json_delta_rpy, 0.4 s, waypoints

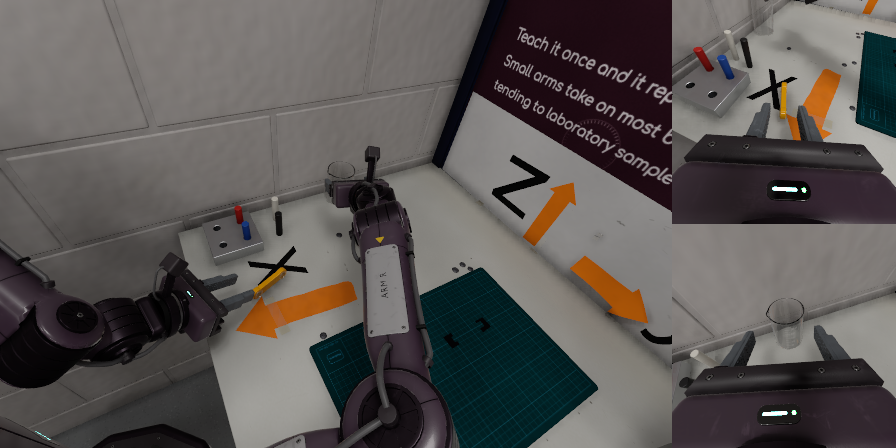R 742 -283 895, 78 44 -45, 48 -88 -1, 85. L 423 -168 850, 79 -35 -50, -41 -91 -2, 38. Camera 149 -392 1378, 68 14 -72, 29 -95 9

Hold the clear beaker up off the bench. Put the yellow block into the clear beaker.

{"right": {"position": {"x": 6.8, "y": -1.0, "z": 1.5}, "rotation": {"roll": 0.4, "pitch": -1.8, "yaw": 0.9}}, "left": {"position": {"x": 0.6, "y": -0.9, "z": -1.4}, "rotation": {"roll": -1.1, "pitch": 0.1, "yaw": 0.9}}}
